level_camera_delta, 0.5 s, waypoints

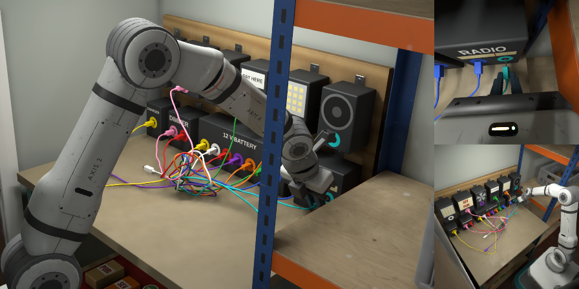R 248 611 1101, 37 85 37, 71 0 -71, 15. Camera 667, 2 40 92, 100 -4 0

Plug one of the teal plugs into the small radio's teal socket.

R512499513501499499485
